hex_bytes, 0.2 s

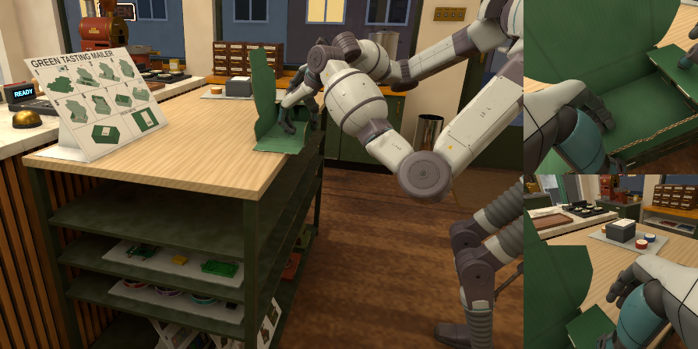R 128 284 1458, -51 84 -18, -31 2 95, 55, tips 20 17 153, 30 92 155, 6 92 155. L 138 351 1250, 25 95 19, 94 -19 -27, 50, tips 22 -19 153, 30 -89 155, 7 -89 152. Base. Camera 1240, 0 39 92, 100 -1 0

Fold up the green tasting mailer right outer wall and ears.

7DF8178168B88CA8E77F780080080080080E80080080E80080080080080080080093E800800800800800800800800800800800800
